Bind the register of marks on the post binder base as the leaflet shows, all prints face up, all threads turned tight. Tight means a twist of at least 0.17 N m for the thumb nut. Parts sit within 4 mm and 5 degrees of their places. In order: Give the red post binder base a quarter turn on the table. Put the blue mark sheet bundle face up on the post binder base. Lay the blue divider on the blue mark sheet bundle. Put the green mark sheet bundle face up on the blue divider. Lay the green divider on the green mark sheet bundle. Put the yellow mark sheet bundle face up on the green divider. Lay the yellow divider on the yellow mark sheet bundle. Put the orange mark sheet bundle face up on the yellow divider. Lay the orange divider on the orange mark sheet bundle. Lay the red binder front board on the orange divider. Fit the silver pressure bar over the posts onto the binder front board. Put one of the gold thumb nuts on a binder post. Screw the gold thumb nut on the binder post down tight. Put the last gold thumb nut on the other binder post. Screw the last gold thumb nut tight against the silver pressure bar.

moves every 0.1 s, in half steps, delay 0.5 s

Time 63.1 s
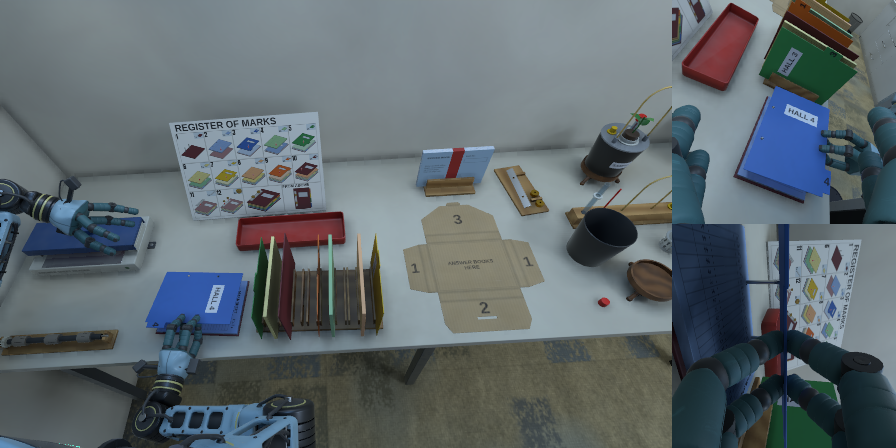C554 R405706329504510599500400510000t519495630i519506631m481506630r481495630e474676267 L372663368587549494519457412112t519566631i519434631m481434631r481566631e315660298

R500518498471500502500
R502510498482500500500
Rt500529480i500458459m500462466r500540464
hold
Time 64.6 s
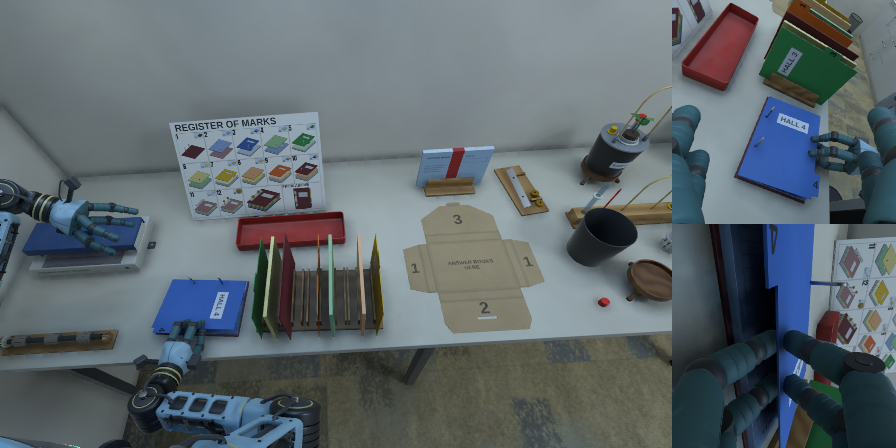C554 R405714329504542591501409542000t519491631i519507631m481507630r481491631e477675267 L372663368587549494519457412112t519566631i519434631m481434631r481566631e315660298

R496448448518500500500t500502500i500496499m500498500r500504499e504502489
R499416463529500498500t500506498i500491497m500492498r500509497e506496501
R503390486538498496500t499500500i500501500m500500501r500500501e509490514
R510380520535494491500t500498501i500503501m500502501r500498501e519480528
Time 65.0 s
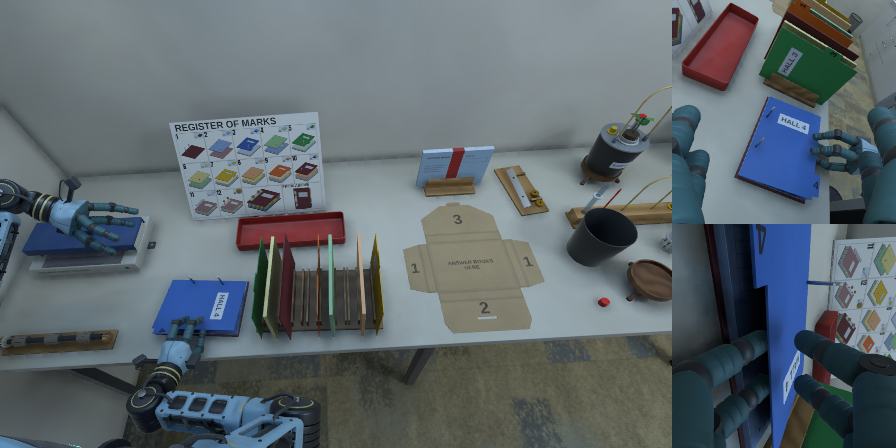C554 R405713328504542591501409542018t519483631i519517631m481517630r481483631e477676266 L372663368587549494519457412112t519566631i519434631m481434631r481566631e315660298

R516380550528490485500t500497501e530468541
R525390579515486479500e539456549
R529402598507484475500e546444553
R529410606499482473500r500499500e548436553
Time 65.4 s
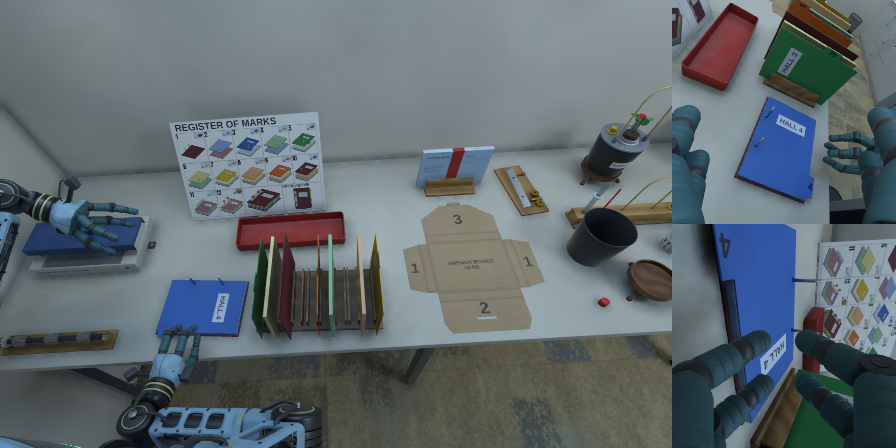C554 R405703321504533594500406533011t519486630i519513630m481514630r481487630e478675266 L371663368587549494519457412112t519566631i519434631m481434631r481566631e315660298

R531412608497480473500e546430553
R531412608495480473500e545426550
R533414609496480471500e544424546
R539416606492478470500e545418538
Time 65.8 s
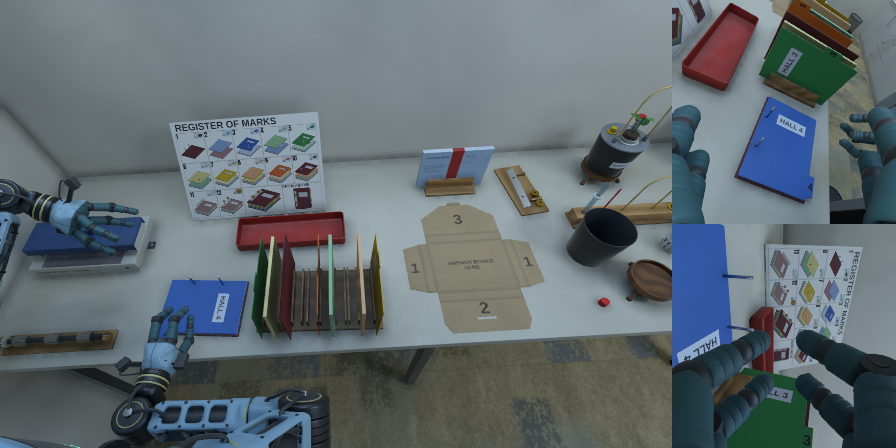C554 R407685329500520598491402520017t518483631i519517631m481517631r481484631e484669273 L372663368587549494519457412112t519566631i519434631m481434631r481566631e315660298

R547420600490476469500e551410529
R559430580484472468500
R568446557478472469500
R576464528473472472500
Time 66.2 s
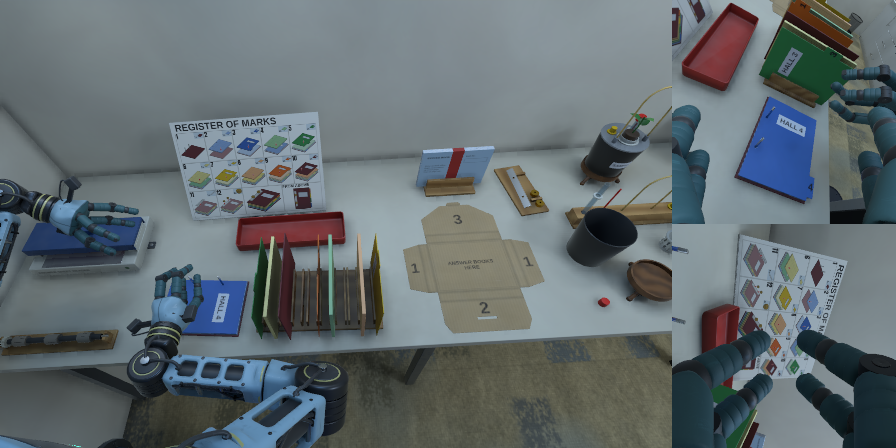C554 R411671348493522597473406519017t519483631i519517631m481517631r481483631e491658281 L372663368587549494519457412112t519566631i519434631m481434631r481566631e315660298

R578478506469472473500
R580488490466472475500
R581494484466472475500
R582498480466474477500
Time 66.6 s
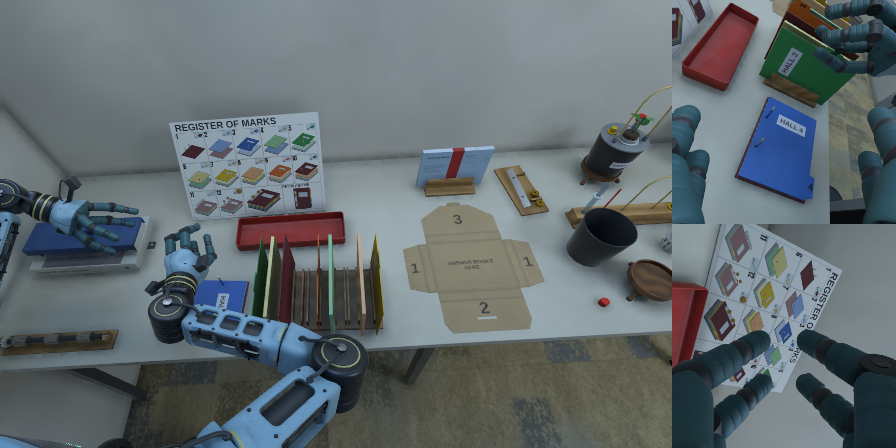C554 R419659364485530594454414520018t519483631i519517631m481517631r481483631e500643284 L372663368587549494519457412112t519566631i519434631m481434631r481566631e315660298

R582500480466474477500
R582502478464474476500
R580502478464474474500
R580502478464472474500
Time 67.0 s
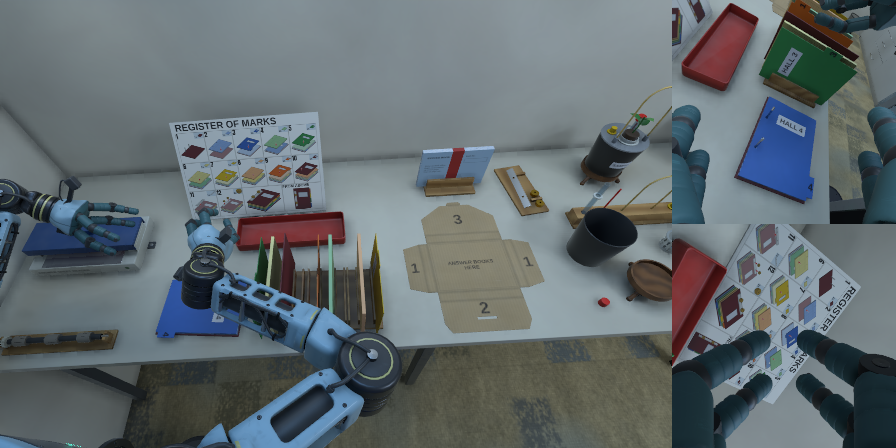C554 R431656365477548584437426525018t519483631i519517631m481517631r481483631e510630277 L372663368587549494519457412112t519566631i519434631m481434631r481566631e315660298

R580502478464472474500
R578502477464472474500
R578502477464472474500
R576504477464472474500
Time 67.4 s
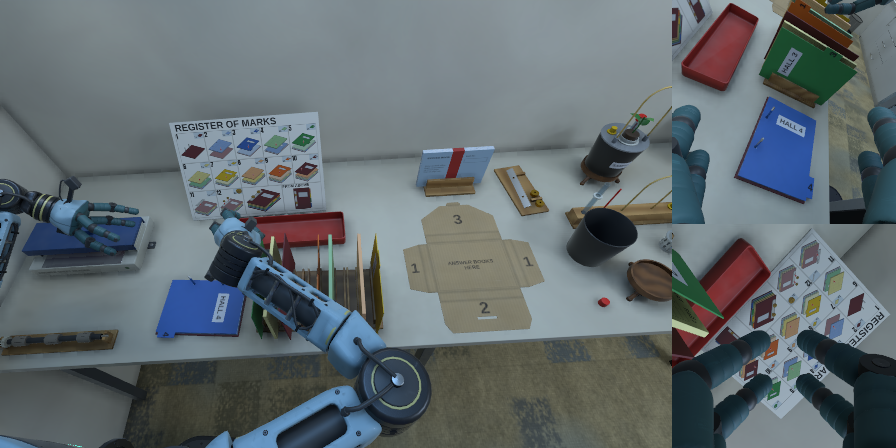C554 R445657362474566570424441527018t519483631i519517631m481517631r481483631e515623270 L372663368587549494519457412112t519566631i519434631m481434631r481566631e315660298

R578504479464472474500
R578504479463474474500e491486525
R578504479463474472500
R578504477463474472500
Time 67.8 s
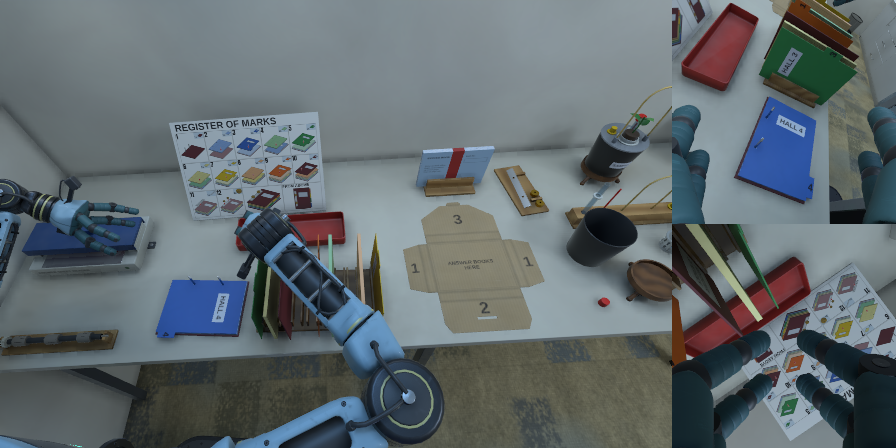C554 R459657359475582552413458524018t519483631i519517631m481517631r481483631e516620268 L372663368587549494519457412112t519566631i519434631m481434631r481566631e315660298

R578506477465474472500
R578512477465474472500
R574526479465474472500
R559554484472480478500
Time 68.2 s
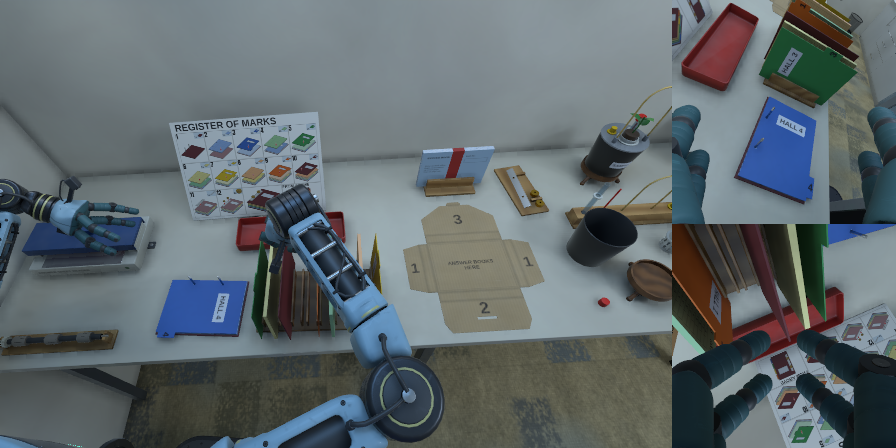C554 R472658356481593532405475517018t519483631i519517631m481517631r481483631e516618271 L372663368587549494519457412112t519566631i519434631m481434631r481566631e315660298

R537576489
R518568493491494492500
R505542495
R501516496
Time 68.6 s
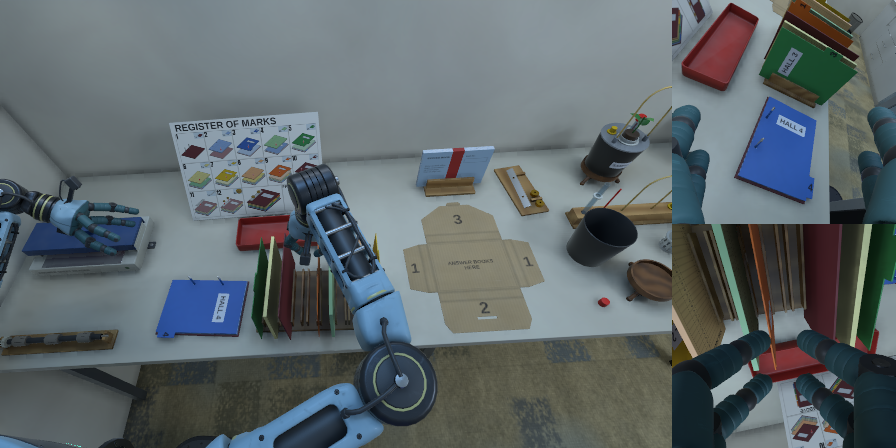C554 R485660352492599511401491505018t519483631i519517631m481517631r481483631e513617275 L372663368587549494519457412112t519566631i519434631m481434631r481566631e315660298

hold
hold
hold
hold
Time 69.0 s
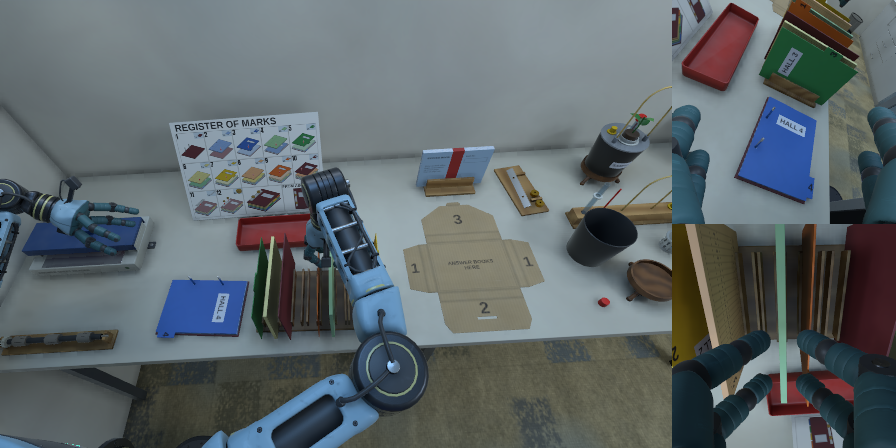C554 R491670351499600501400499498018t519483631i519517631m481517631r481483631e513620276 L372663368587549494519457412112t519566631i519434631m481434631r481566631e315660298

hold
R496498497
hold
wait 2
R497522493
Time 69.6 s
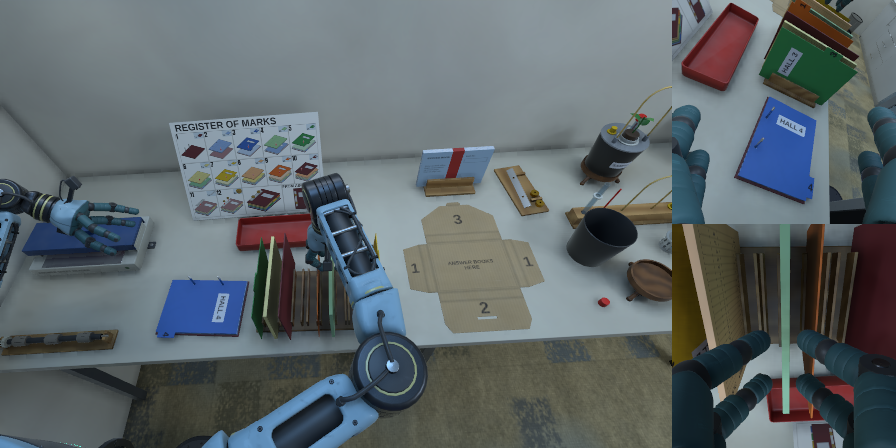C554 R492671351499600501400499498018t519483631i519517631m481517631r481483631e513620276 L372663368587549494519457412112t519566631i519434631m481434631r481566631e315660298

R498544489
R498558489
R499558494
R499550496e497510505
R498542498e497506505
R498526498
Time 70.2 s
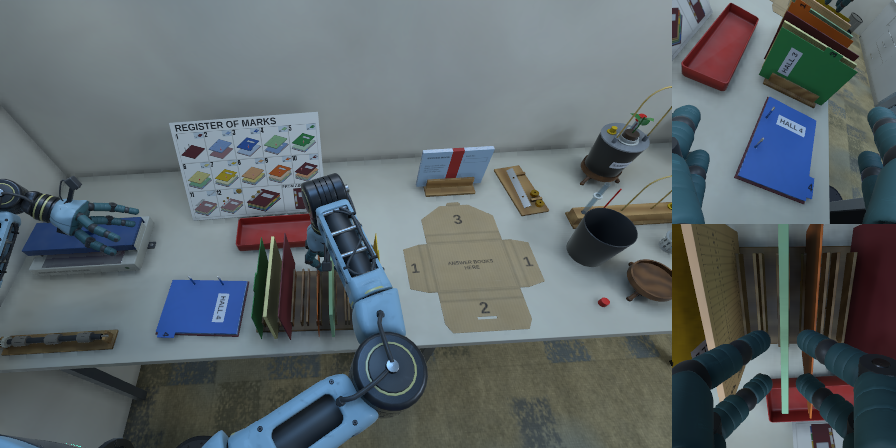C554 R491673350499600501400499498018t519483631i519517631m481517631r481483631e513621276 L372663368587549494519457412112t519566631i519434631m481434631r481566631e315660298

hold
hold
Rt500505500i500495500m500495500r500505500
hold
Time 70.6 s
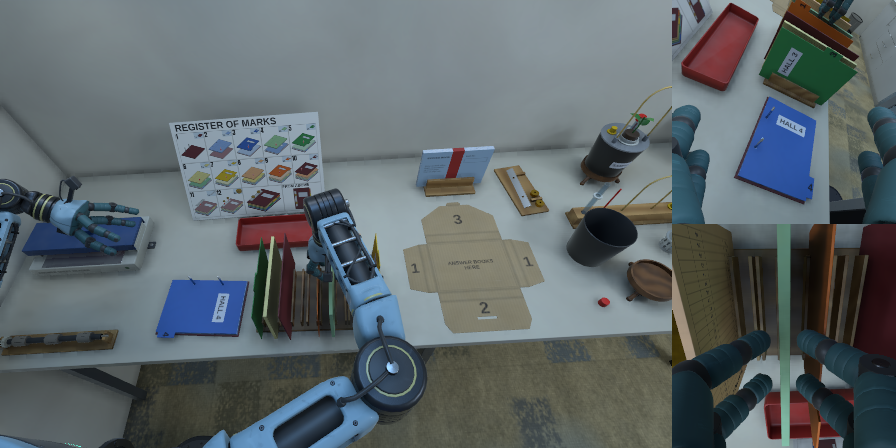C554 R491682350499600500400499498018t519483631i519517631m481517631r481483631e513623275 L372663368587549494519457412112t519566631i519434631m481434631r481566631e315660298

Rt500505500i500495500m500495500r500505500
Rt500505500i500495500m500495500r500505500
Rt500505500i500495500m500495500r500505500
Rt500503500i500495500m500495500r500505500
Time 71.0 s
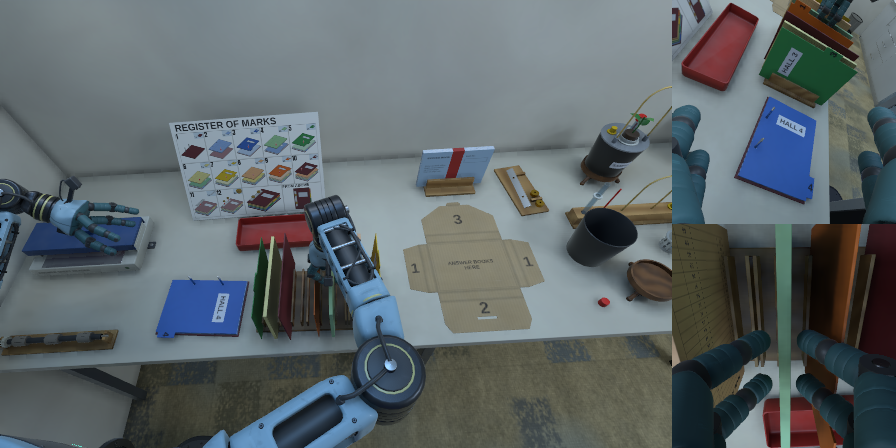C554 R491685350499600500400499498017t519483631i519517631m481517631r481483631e513623275 L372663368587549494519457412112t519566631i519434631m481434631r481566631e315660298

Rt500506497i500490496m500491496r500509496
Rt500518490i500472484m500473484r500527484
Rt500528481i500460467m500460468r500540468
Rt500530478i500457461m500457462r500542462
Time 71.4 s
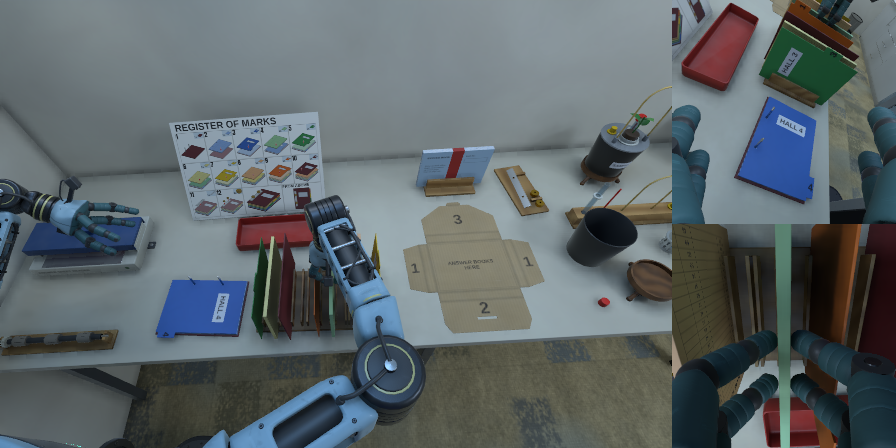C554 R491685350499600501400499498006t519489631i519511631m481511631r481489631e513623275 L372663368587549494519457412112t519566631i519434631m481434631r481566631e315660298

Rt500529479i500457462m500458463r500542463
Rt500529480i500458463r500541464
hold
hold
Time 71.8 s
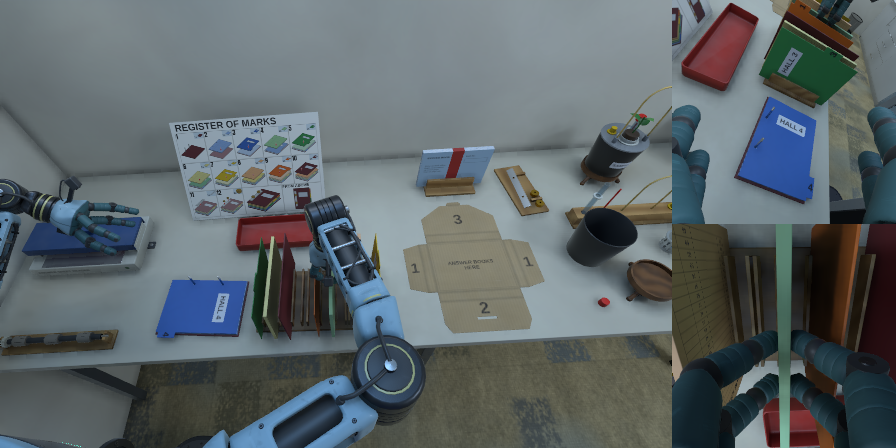C554 R491685350499600501400499498001t519492630i519509631m481509631r481492631e513623275 L372663368587549494519457412112t519566631i519434631m481434631r481566631e315660298

R498464498
R498430502502500498500
R498400520513500499500
R499386543525500499500
R499382563537500499500
R499382573545500499500
R498384577547500500500
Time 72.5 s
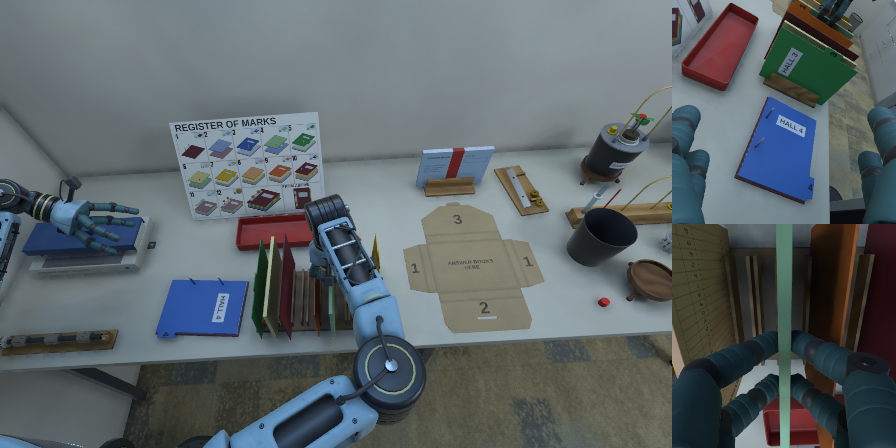C554 R491681350499600501400499498001t519492630i519509631m481509631r481492631e513622275 L372663368587549494519457412112t519566631i519434631m481434631r481566631e315660298

R498384579549502500500
R497382581549502500500e491476512
R496386579549502500500e491476512
R482398568548504506500
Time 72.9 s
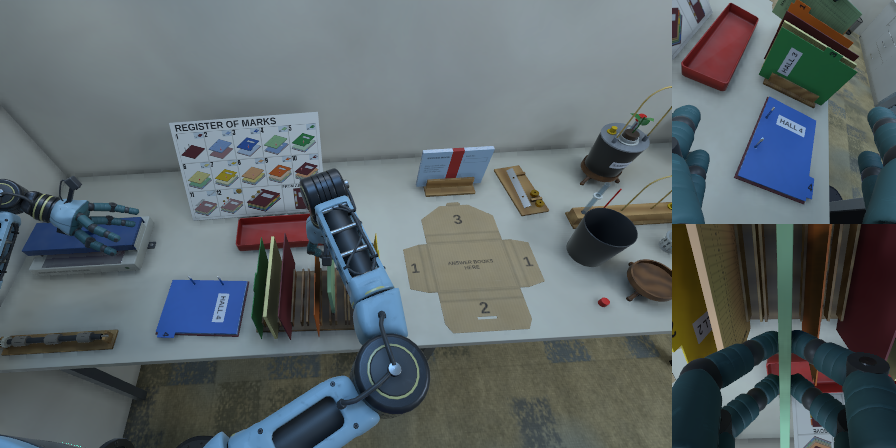C554 R491663359499598518400500498001t519492630i519509631m481509631r481492631e513618276 L372663368587549494519457412112t519566631i519434631m481434631r481566631e315660298

R464418554547508512500
R437454530540514523500
R415486505532518531500
R399508487527520538500t500528481i500458462
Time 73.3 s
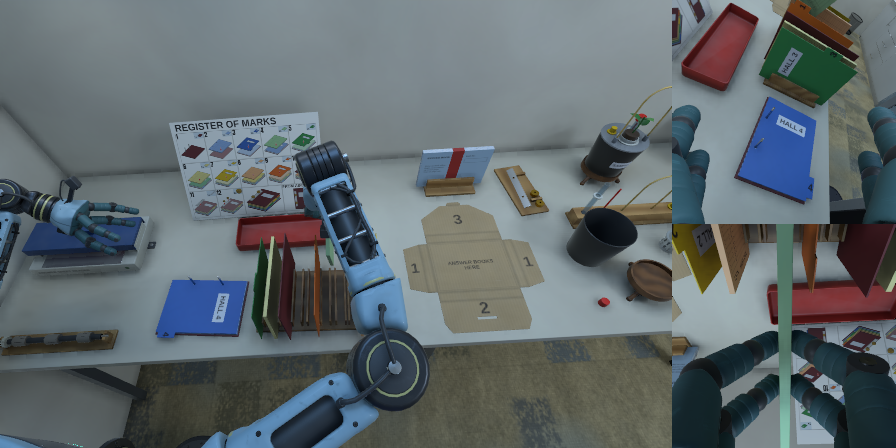C554 R491644373499590543400500499001t519492630i519509631m481509631r481492631e512614278 L372663368587549494519457412112t519566631i519434631m481434631r481566631e315660298

R394518480524520540500
R392522478522522541500
R392524478522522541500
R392524478522520541500
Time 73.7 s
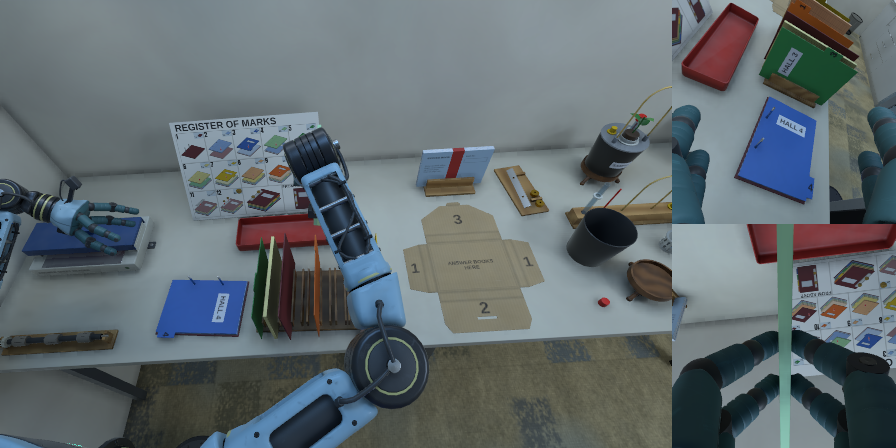C554 R483634380494578563401489504001t519492630i519509631m481509631r481492631e512614277 L372663368587549494519457412112t519566631i519434631m481434631r481566631e315660298

R390524477522520541500e494524507
R390522477522520541500e491524514
R390522477522520541500
R390522477524520542500
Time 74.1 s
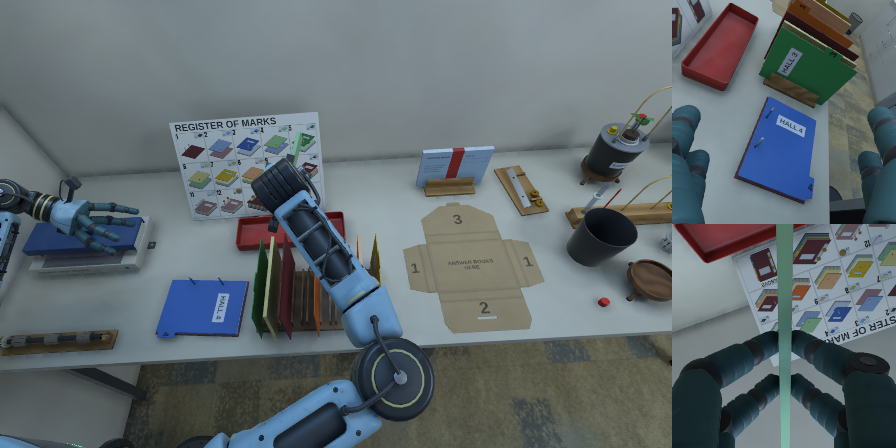C554 R466637378487567573407467514001t519492630i519509631m481509631r481492631e514618274 L372663368587549494519457412112t519566631i519434631m481434631r481566631e315660298

R390522477524520542500
R390524477524520542500
R393526474524522542500
R399536465524522542500
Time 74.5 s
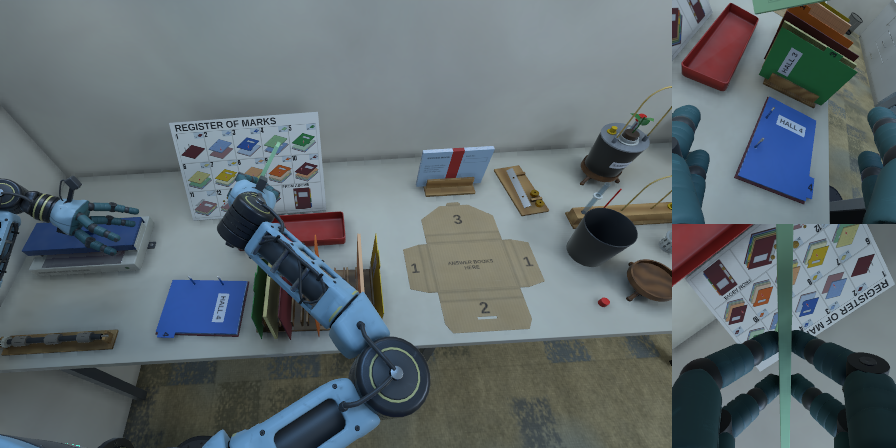C554 R449641375483554582419445519001t519492630i519509631m481509631r481492630e512622276 L372663368587549494519457412112t519566631i519434631m481434631r481566631e315660298

R407546454524522542500e441584531
R418562440522522541500
R429576428522522541500
R442588416521520539500
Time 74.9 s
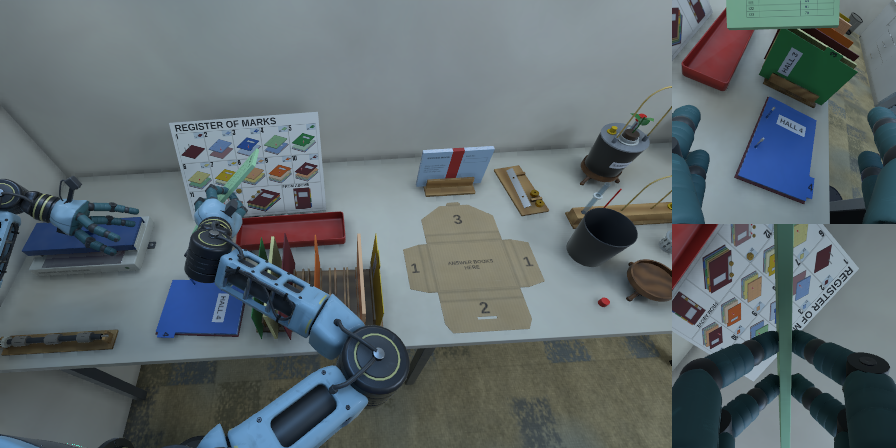C554 R431645371482539590436426520001t519492630i519509631m481509631r481492630e506631283 L372663368587549494519457412112t519566631i519434631m481434631r481566631e315660298

R454596407521518535500
R463600402520518533500e456588456
R469602402518518530500e454580454
R469604404518518530500e451574453
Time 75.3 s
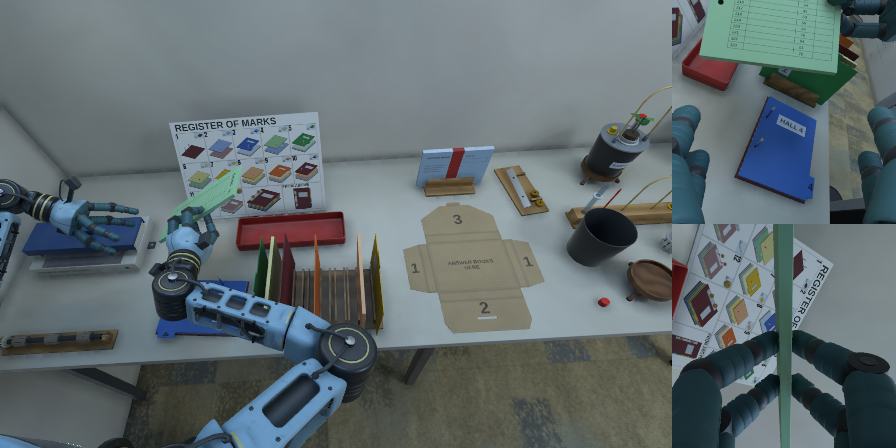C554 R417655363487525596458411518001t519492630i519509631m481509631r481492630e497646286 L372663368587549494519457412112t519566631i519434631m481434631r481566631e315660298

R469604404518516530500t500527482m500458462e445570450
R470602406517516528500e443564449
R473600415515514526500e442556453
R480596437512510519500e450542463
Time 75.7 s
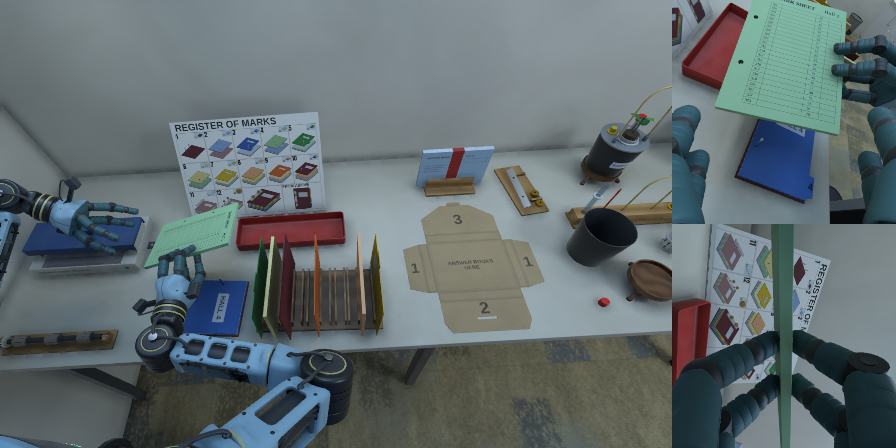C554 R411671348494513599477403512001t519492630i519509631m481509631r481492630e489661280 L372663368587549494519457412112t519566631i519434631m481434631r481566631e315660298

R488588461508506512500
R496562481
hold
hold
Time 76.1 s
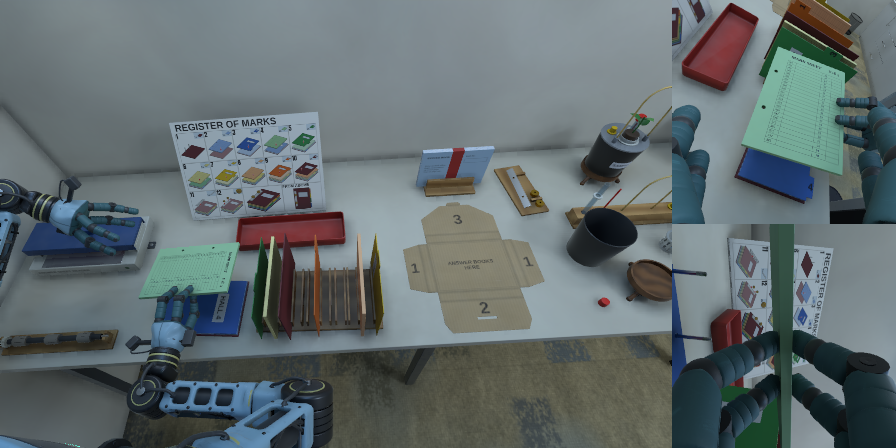C554 R406688334502504600494400505001t519492630i519509631m481509631r481492630e480672271 L372663368587549494519457412112t519566631i519434631m481434631r481566631e315660298

hold
hold
R500498498
hold
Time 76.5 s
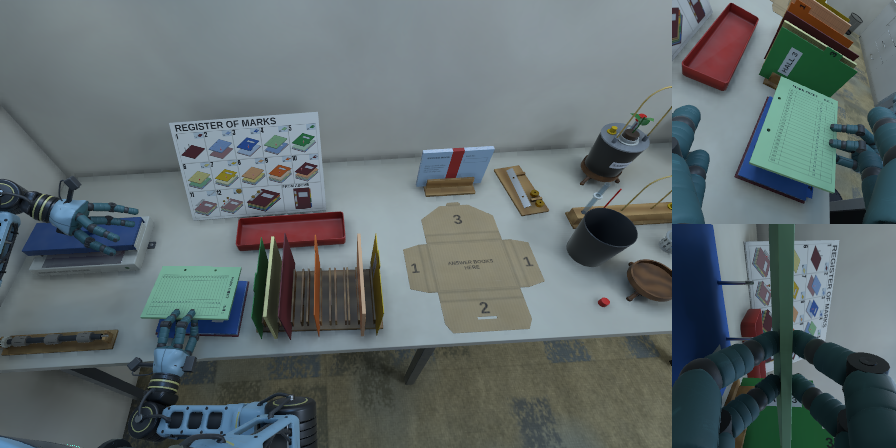C554 R405700329505501600499400501001t519492630i519509631m481509631r481492630e475676268 L371663368587549494519457412112t519566631i519434631m481434631r481566631e315660298

hold
R502498498t500527483i500457461
R502498498502500500500
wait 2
R498506498
R495512497502502502500
R495516497
R496516497
R500516498
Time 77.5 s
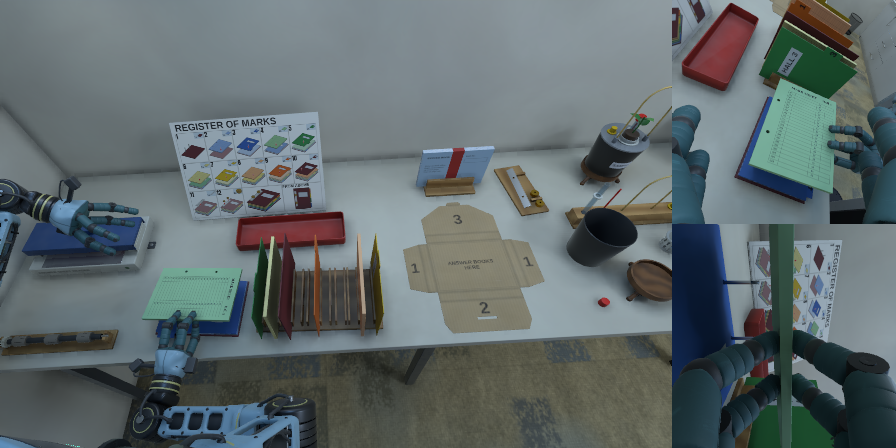C554 R405700329504501600500400501001t518492630i519509631m481509631r481492630e475676267 L372663368587549494519457412112t519566631i519434631m481434631r481566631e315660298

R500516498
R500514498
R500514498498500500500
R500518498485500501500
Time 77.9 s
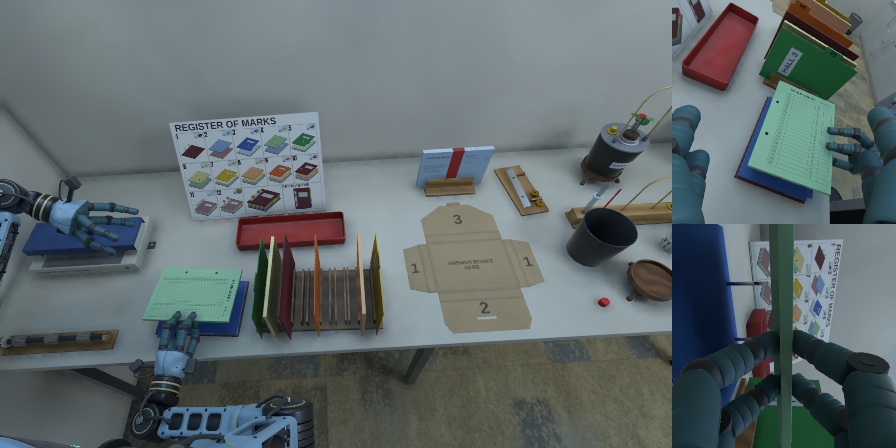C554 R404702329505501600501400501001t518492630i519509631m481509631r481492630e473677267 L372663368587549494519457412112t519566631i519434631m481434631r481566631e315660298

R502522498471500502500
R502524498461500502500m500457461
R500524498454500503500e516494503
R500524498453500502500
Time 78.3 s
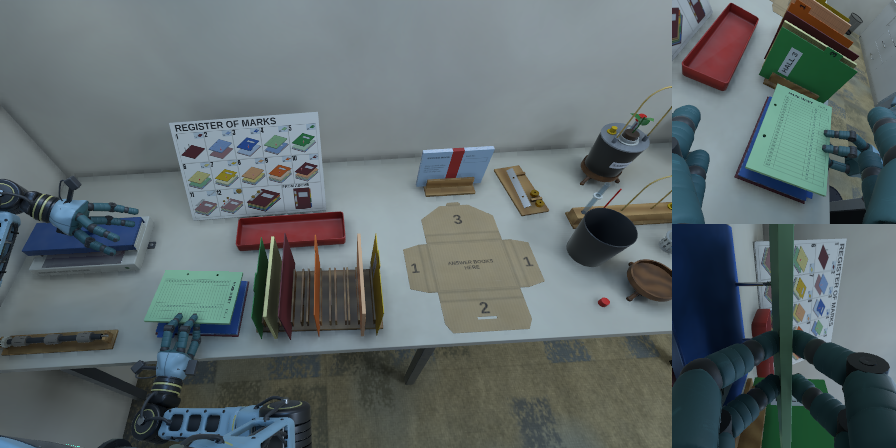C554 R404705329505501600501400501001t518492630i519509631m481509631r481492630e472677267 L372663368587549494519457412112t519566631i519434631m481434631r481566631e315660298

R500524498454500503500
R500516498467500501500
Ri500459462m500459463r500542463
Ri500460464m500460464
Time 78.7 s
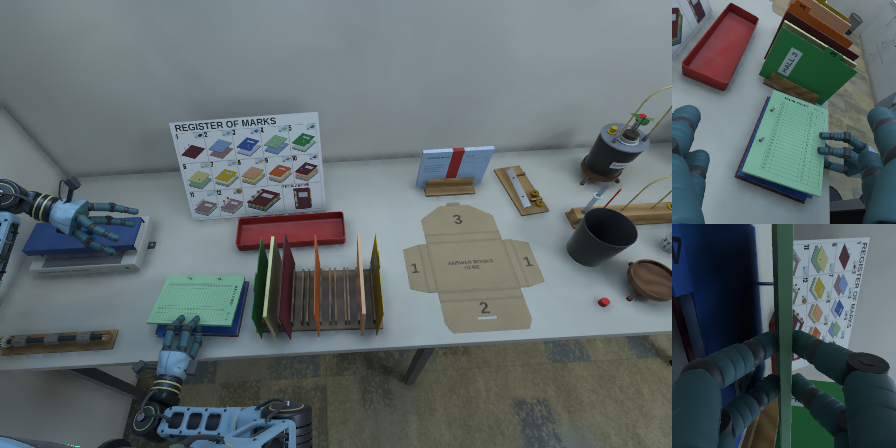C554 R404709329505517598501401517001t518492630i519509631m481509631r481492630e474677266 L371663368587549494519457412112t519566631i519434631m481434631r481566631e315660298

R500500498496500501500
hold
Rt500530481i500461465m500461466r500543461
hold
